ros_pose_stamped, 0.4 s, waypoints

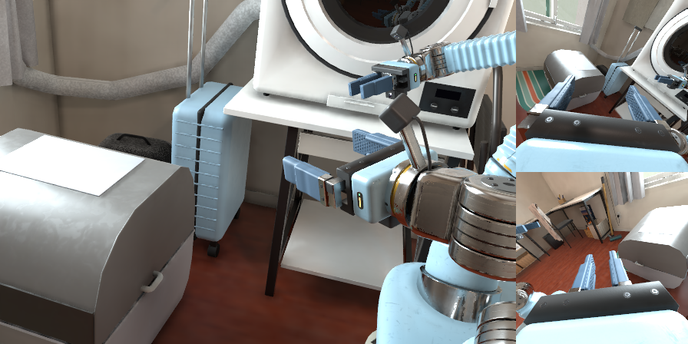R 333 -285 754, 69 69 -23, 66 -73 -18, 28. L 351 203 809, 70 -70 -16, -67 -72 19, 94. Camera 326 754 1054, 17 -87 -45, -97 -24 10
right_pose: {position: {x: 0.3333, y: -0.2851, z: 0.7535}, orientation: {x: -0.749, y: -0.228, z: -0.550, w: 0.290}}
right_gripper: {position: 0.0281}
left_pose: {position: {x: 0.3508, y: 0.2033, z: 0.8091}, orientation: {x: 0.729, y: -0.223, z: 0.571, w: 0.304}}
left_gripper: {position: 0.0940}

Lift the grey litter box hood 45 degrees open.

right_pose: {position: {x: 0.4176, y: -0.2196, z: 0.6458}, orientation: {x: -0.798, y: -0.340, z: -0.481, w: 0.132}}
right_gripper: {position: 0.0259}
left_pose: {position: {x: 0.3510, y: 0.2033, z: 0.8090}, orientation: {x: 0.729, y: -0.223, z: 0.571, w: 0.304}}
